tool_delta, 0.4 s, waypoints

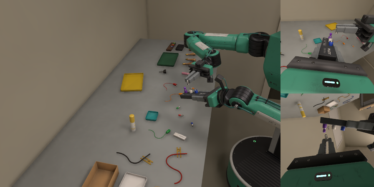R 192 586 983, -72 15 -68, 68 -10 -73, 9. L 221 621 896, -62 37 69, 74 0 67, 43. Camera 832, -4 55 83, 100 7 0

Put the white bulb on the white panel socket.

R493515516496486534491 L500500500499500501490
